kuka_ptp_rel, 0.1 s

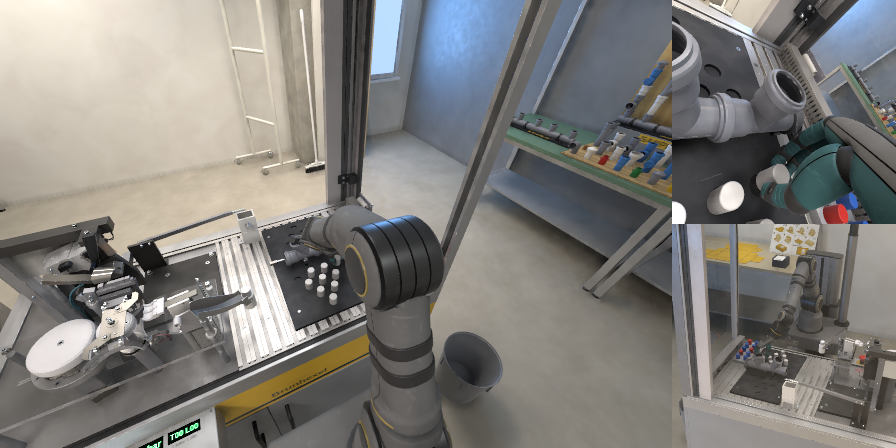R joints 12 18 8 113 -55 37 92, 499 -109 32, 0 0 -100, 57 -82 0, 15, tips 13 26 104, 18 54 105, 3 53 105. Torso joints 496. Base. Camera 16 122 619, 69 -33 -65, -43 -90 0

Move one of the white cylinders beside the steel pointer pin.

PTP_REL {A1 0.31, A2 -1.16, A3 0.96, A4 -2.69, A5 3.78, A6 3.45, A7 -3.74}
GRIP(0.3)
